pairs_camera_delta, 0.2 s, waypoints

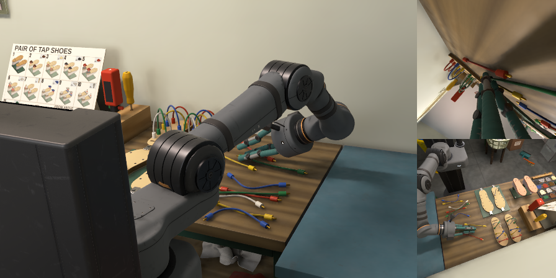R 99 37 1392, -67 27 69, 44 90 7, 22. Base. Camera 598, -6 -92 -39

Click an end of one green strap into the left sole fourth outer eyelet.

position x=+1 y=+2 z=+2 rotation rx=-0.4 ry=+0.1 rz=-0.3 grip=-22
